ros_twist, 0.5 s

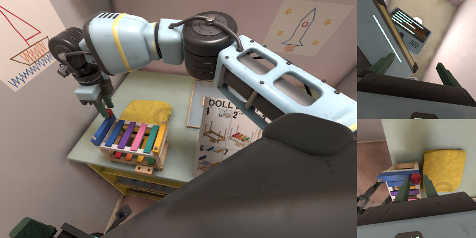R 582 2 192, 0 0 -100, 85 -53 0, 35. L 225 92 306, 0 -20 98, 77 63 13, 110. Base. Head -30 50. Camera 162 -38 549, 56 -32 -77, -50 -87 0

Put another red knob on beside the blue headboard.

right_twist: {linear: {x: -0.065, y: -0.212, z: 0.009}, angular: {x: -0.01, y: 0.00, z: 0.17}}
right_gripper: {position: 0.042}
left_twist: {linear: {x: 0.000, y: 0.000, z: 0.000}, angular: {x: 0.00, y: 0.00, z: 0.00}}
left_gripper: {position: 0.110}
cmd_vel: {linear: {x: 0.000, y: 0.000}, angular: {z: 0.000}}
head: {pan: 0.00, tilt: 0.00}
